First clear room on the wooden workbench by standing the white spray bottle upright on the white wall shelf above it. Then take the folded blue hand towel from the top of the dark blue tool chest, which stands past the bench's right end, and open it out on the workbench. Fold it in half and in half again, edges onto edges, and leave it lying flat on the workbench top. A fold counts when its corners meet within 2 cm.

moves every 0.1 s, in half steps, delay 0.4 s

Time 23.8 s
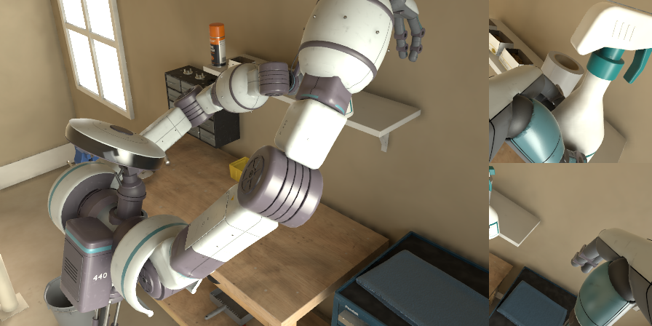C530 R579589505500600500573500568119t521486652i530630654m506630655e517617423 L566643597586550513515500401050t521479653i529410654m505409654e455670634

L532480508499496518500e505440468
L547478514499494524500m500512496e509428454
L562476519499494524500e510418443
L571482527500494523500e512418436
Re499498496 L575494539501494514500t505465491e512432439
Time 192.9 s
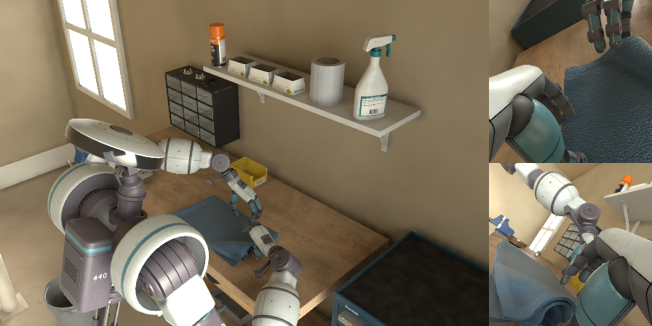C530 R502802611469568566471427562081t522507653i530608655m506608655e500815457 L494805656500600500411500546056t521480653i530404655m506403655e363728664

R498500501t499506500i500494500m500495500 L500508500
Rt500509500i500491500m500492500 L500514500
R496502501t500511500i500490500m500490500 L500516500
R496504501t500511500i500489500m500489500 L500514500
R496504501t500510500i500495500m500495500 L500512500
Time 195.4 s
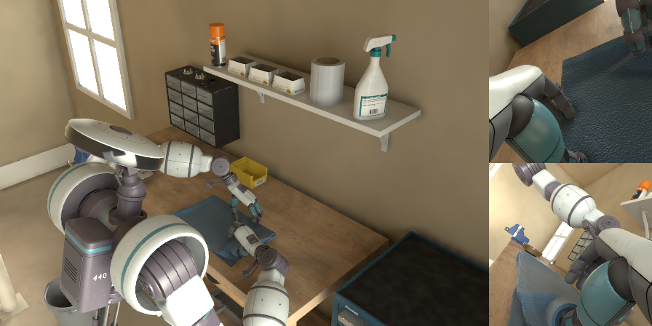C530 R486804611462568562464427558045t521526653i530591655m506591655e497817459 L494810656500600500411500546056t521480653i530404654m506404655e363730664

R488502479
R490504478
R491506476t500499500
R493506475 Lt500500501
R493506475t501499500 Li500499500m500501500
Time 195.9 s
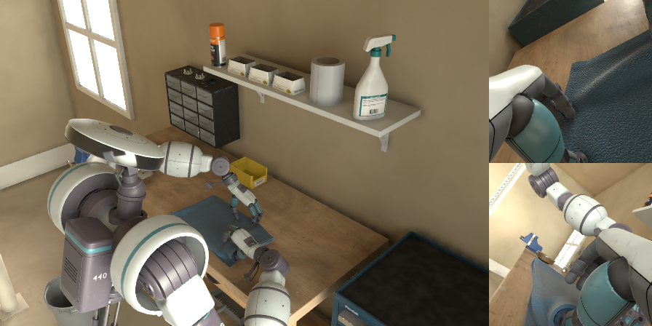C530 R482804606457568559459427554045t521526653i530591655m506591655e498816457 L494810656500600500411500546056t521480653i530404655m506404655e363730664

R493502475 Lm500501499
R496502475 Li500499499
R496502475
R494502474
R494502474t502497501 Lt500501499
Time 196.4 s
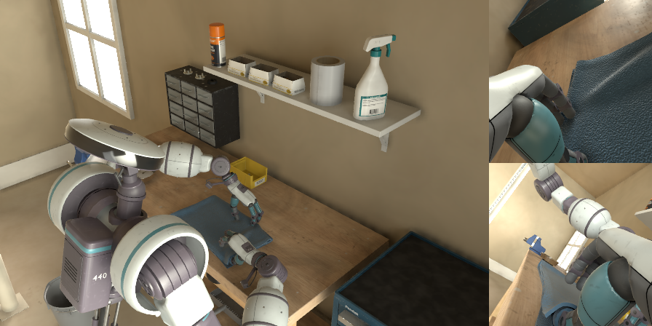C530 R480805600457568559459427554044t520526653i530591655m506591655e496816451 L494810656500600500411500546055t521480654i530404655m506404655e363730664

R496502473t503497501
R496500470 Lm500499500
R498496468
R498494466t501499500 Lm500499501
R499492467t499501500
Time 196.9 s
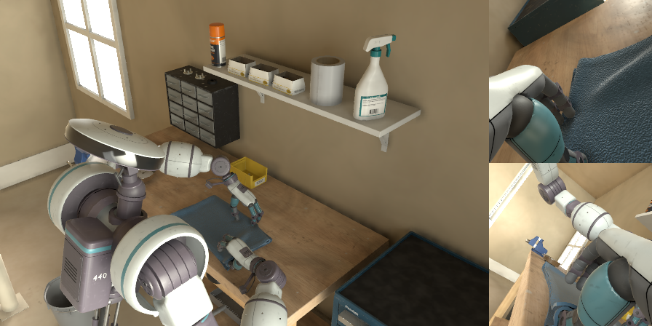C530 R478806594457568559459427554044t520527653i530591655m506591655e495815444 L494810656500600500411500546056t521480653i530404654m506405654e363730664

R499494473 Li500500501
R501498482
hold
hold
hold
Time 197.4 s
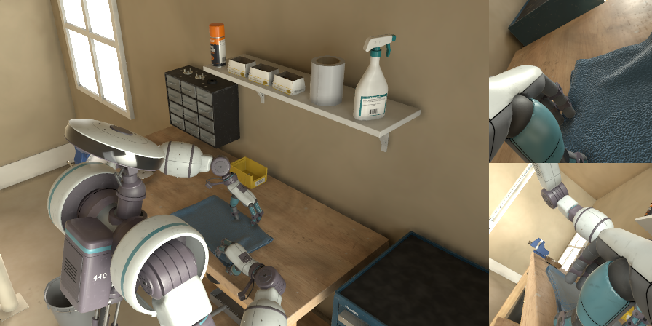C530 R478804586457568559459427555046t522525654i530591655m506591655e494813437 L494810656500600500411500546056t521480653i530403654m506404655e363730664

R500500500
R502500499 Li500500499
R513498497500506500500
R526496494501514502500
R539496491503524503500
R544496490504530502500
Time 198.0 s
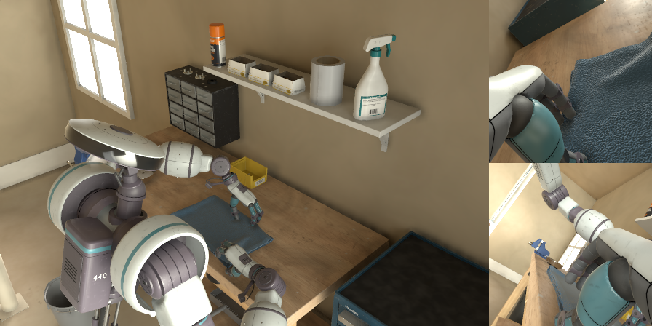C530 R478804585457568559459427554045t522525654i530591655m506591655e494813434 L494810656500600500411500546056t521480653i530404655m506404655e363730664

R539496491505536503500
R531496493507536502500
R523500497507536502500e424510469
R522496498508536501500 Lt500500501i500500501
R517500499506530501500
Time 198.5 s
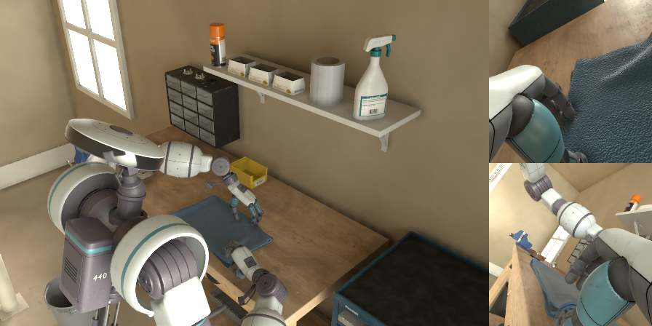C530 R486803583466566567470425559045t522525654i530591655m506591655e490812429 L494810656500600500411500546056t521480653i530404654m506404655e363730664

R512498498503522500500 Lm500500499
R506500501503512500500
hold
R501500502
Lm500500501
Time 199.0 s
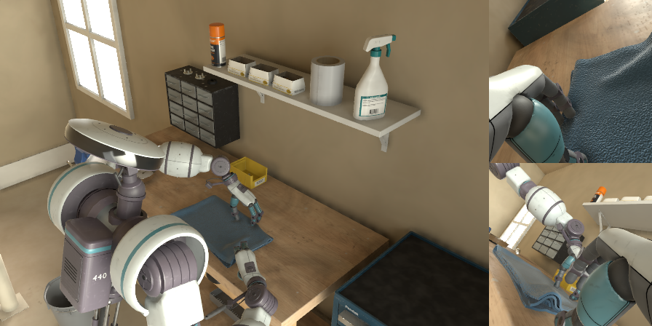C530 R493802583487562577489422561045t522525654i530591655m506591655e471814422 L494810656500600500411500546056t521480654i530404655m506404655e363730664

Lt501500499i500500499
L500494500t501503499i500497499m500497500
L499482498t500506499i500494499m500495500
L497464497t500506500i500494500m500495500
L496448495500498500500i500497500m500498500e490474503
L493448488500490500500t500501500i500500501
